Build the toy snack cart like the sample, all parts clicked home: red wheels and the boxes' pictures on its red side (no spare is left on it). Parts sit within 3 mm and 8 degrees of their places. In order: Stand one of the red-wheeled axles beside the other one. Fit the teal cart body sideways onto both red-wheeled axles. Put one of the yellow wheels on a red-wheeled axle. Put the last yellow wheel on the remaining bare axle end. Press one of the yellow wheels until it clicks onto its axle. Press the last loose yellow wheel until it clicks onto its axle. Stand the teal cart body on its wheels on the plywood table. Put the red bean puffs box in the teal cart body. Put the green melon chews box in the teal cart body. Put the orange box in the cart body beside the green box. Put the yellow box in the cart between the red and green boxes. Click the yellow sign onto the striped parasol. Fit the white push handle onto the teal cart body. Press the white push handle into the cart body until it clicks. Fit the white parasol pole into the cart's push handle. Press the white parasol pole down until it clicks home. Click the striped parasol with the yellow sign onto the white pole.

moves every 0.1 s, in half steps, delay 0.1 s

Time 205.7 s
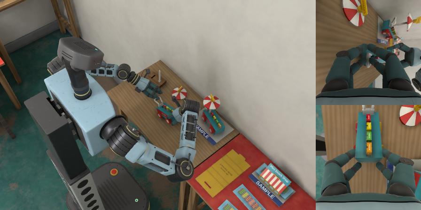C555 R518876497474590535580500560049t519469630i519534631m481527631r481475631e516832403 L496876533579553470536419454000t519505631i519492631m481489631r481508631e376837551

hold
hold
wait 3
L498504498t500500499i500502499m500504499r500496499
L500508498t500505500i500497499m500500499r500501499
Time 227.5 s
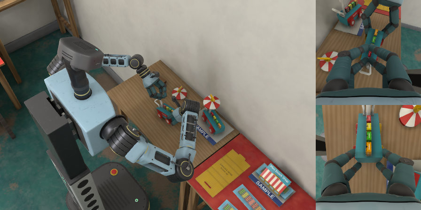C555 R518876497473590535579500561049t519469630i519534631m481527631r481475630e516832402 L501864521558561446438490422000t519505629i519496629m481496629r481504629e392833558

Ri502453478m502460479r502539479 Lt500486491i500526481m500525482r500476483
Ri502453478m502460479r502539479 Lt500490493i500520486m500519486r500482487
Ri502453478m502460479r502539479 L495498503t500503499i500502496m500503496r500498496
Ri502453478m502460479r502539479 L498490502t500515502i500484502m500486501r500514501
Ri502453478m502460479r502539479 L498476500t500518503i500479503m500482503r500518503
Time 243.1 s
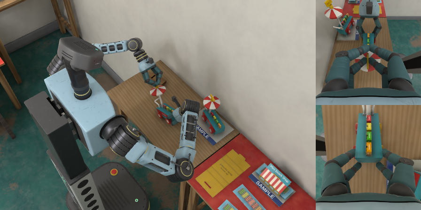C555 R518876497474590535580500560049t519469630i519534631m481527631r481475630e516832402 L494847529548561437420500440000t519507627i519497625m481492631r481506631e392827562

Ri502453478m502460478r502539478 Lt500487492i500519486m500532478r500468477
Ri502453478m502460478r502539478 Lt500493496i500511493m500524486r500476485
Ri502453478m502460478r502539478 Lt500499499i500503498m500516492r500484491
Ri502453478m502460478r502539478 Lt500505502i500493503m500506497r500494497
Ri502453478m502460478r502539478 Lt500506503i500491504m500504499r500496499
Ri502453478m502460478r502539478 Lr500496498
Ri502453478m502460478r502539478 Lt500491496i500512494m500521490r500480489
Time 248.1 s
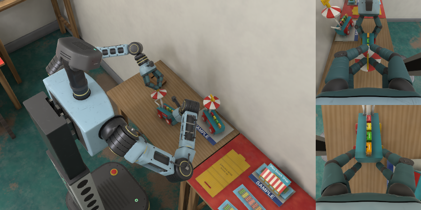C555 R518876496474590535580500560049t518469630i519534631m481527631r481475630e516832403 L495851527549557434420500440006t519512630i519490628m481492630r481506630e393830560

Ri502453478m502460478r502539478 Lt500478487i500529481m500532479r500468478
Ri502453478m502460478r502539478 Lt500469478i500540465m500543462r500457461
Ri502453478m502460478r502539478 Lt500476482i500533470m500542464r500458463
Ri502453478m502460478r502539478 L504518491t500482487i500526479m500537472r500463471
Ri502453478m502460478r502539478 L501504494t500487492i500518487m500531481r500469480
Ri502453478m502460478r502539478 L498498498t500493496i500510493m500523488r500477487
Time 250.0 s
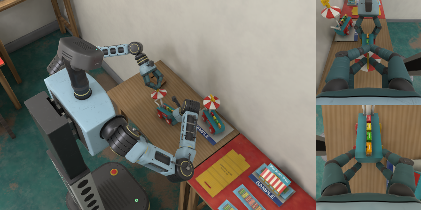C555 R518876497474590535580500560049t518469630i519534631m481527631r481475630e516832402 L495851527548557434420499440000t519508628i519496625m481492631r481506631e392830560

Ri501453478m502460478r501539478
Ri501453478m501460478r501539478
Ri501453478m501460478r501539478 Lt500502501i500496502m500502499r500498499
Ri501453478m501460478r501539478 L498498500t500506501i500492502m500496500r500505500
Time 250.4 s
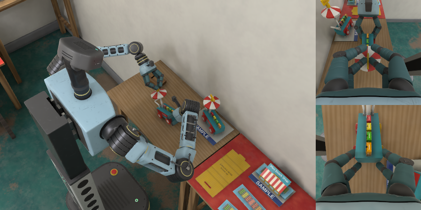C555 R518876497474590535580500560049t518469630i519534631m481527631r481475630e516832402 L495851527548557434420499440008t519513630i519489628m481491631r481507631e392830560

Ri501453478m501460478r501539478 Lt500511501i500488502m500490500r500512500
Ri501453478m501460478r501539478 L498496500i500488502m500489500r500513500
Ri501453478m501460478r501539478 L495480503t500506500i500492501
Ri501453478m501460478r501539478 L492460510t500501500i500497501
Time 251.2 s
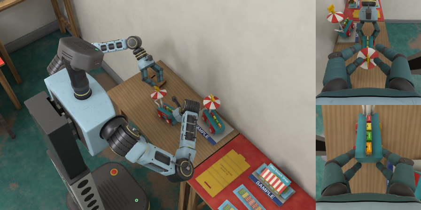C555 R518876497474590535580500560049t518469630i519534631m481527631r481475630e516832402 L493841530548557434420499440029t519523631i519477631m481479631r481521631e392826563

Ri501453478m501460478r501539478 Lt500499500
Ri501453478m501460478r501539478 Li500501500
Ri501453478m501460478r501539478 Lt500499500i500501500
Ri501453478m501460478r501539478
Ri501453478m501460478r501539478
Ri501453478m501460478r501539478
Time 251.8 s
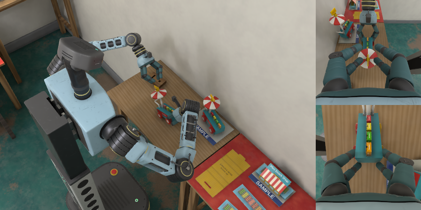C555 R518876497474590535580500560049t519469630i519534631m481527631r481475630e516832402 L493839530548557434420499440027t519521631i519479631m481479631r481521631e392826563

Rt501531489i501453478m501460478r501539478
Ri501453478m501460478r501539478
Ri501453478m501460478r501539478
Ri501453478m501460478r501539478
Ri501453478m501460478r501539478
Ri501453478m501460478r501539478
Ri501453478m501460478r501539478
Ri501453478m501460479r501539478 L478492514
L453482536e458476513
Ri501453478m501460478r501539478 L430474556
Ri501453478m501460478r501539478 L420468564
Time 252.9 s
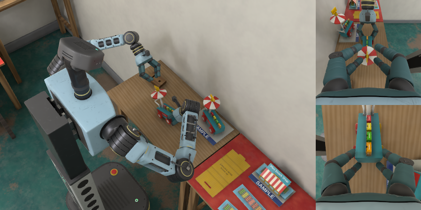C555 R518876497473590535580500560049t519469630i519534631m481527631r481475630e516832402 L487837535548557434420499440026t519521631i519479631m481479631r481521631e386823564

Ri501453478m501460478r501539478 L435474553
Ri501453478m501460479r501539478 L458482532
Ri501453478m501460479r501539478
Ri501453478m501460478r501539478
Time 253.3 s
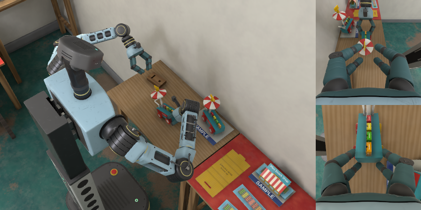C555 R518876497474590535580500560049t519469630i519534631m481527631r481475630e516832402 L479834542548557434420499440026t519521631i519479631m481479631r481521631e379819566

Ri501453478m501460478r501539478
Ri501453478m501460478r501539478 L498500498
R501508494509500506500i501453478m501460478r501539478
R507522489519500517500i501453478m501460479r501539478
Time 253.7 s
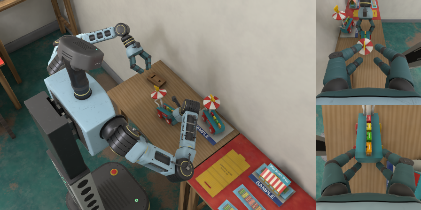C555 R518876497473589536580500560049t519469630i519534631m481527631r481475630e516832402 L479834542548557434420499440026t519521631i519479631m481479631r481521631e379819566

R510534484529500525500i501453478m501460479r501539478
R510542482537500529500i501453478m501460478r501539478
R510546482539500529500i501453478m501460478r501539478
R510546484539502529500i501453478m501460478r501539478
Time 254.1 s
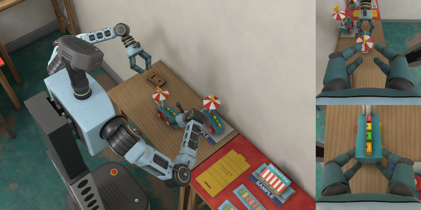C555 R519882495460576551579501561049t519469630i519534631m481527631r481475630e512835396 L479834542548557434420499441026t519521631i519479631m481479631r481521631e379819566

R509536488530502521500i502453478m502460478r501539478
R506522493520502513500i502453478m502460479r502539478
Ri502453478m502460479r502539478
R498502498i502453478m502460478r502539478
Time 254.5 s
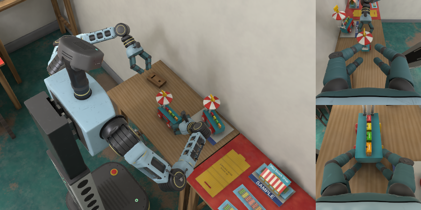C555 R520887494454564561580500560049t519469630i519534631m481527631r481475630e508838394 L479834542548557434420499440026t519521631i519479631m481479631r481521631e379819566

Ri502453478m502460478r502539478
Ri502453478m502460478r502539478
Ri502453478m502460479r502539478
Rt500521495i501467490m501472489r501528489
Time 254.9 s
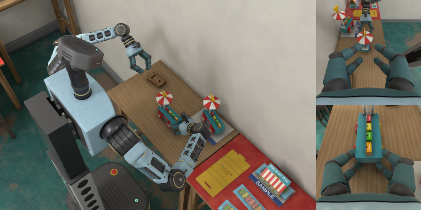C555 R520887493454564561580500560049t519468630i519534631m481527631r481475630e508838394 L479834542548557434420499441026t519521631i519479631m481479631r481521631e379819566

Rt500505499i500492499m500493498r500507498
Rt500498500i500502500m500502500r500498500
R500496498t500496500i500503500m500504500r500496500
R503488495t500494500i500506500m500510500r500490500
R509466486t500485500i500515500m500518500r500480500e513482487
R516446475t500488500i500512500
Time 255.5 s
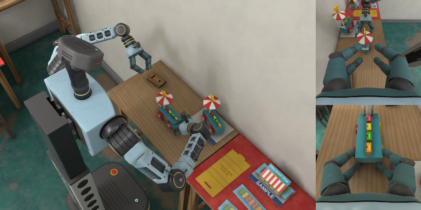C555 R520886493454564561580500560059t519463630i519538631m481532631r481470631e509837393 L479834542548557434420499441026t519521631i519479631m481479631r481521631e379819566

R522432468t500493500i500506500m500511500r500487500
R525426463
R527424455
R529422445i500499500
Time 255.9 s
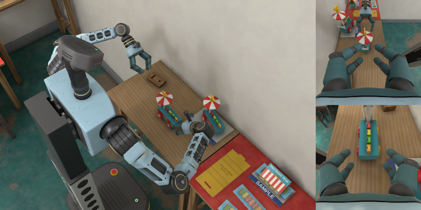C555 R525874487454564561580500560077t519453630i519547631m481545631r481454631e511832387 L479834542548557434420499441026t519521631i519479631m481479631r481521631e379819566

R531422437i500499500
R531422433
R534424432
R531430437
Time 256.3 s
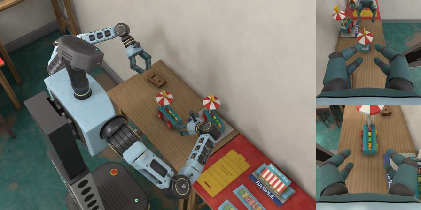C555 R529863478455564561580500560077t519453630i519547631m481546631r481454631e513824379 L479834542548557434420499441026t519521631i519479631m481479631r481521631e379819566

R520452457
R509474477
R502490492
hold
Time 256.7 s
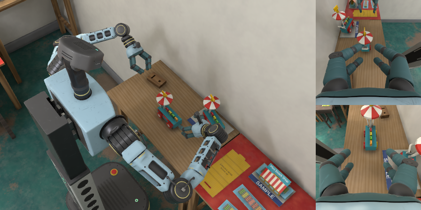C555 R533855472454564561580500560077t519454630i519547631m481546631r481454631e513820376 L479834542548557434420499441026t519521631i519479631m481479631r481521631e379819566

hold
hold
hold
hold
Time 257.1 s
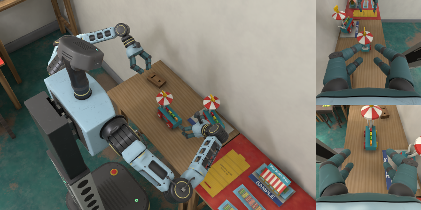C555 R533855472454564561580500560077t519454630i519547631m481546631r481454631e513820376 L479834542548557434420499441026t519521631i519479631m481479631r481521631e379819566

hold
hold
hold
hold
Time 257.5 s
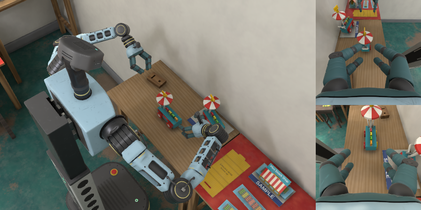C555 R533855472454564561580500560077t519454630i519547631m481546631r481454631e513820376 L479834542548557434420499440026t519521631i519479631m481479631r481521631e379819566

done
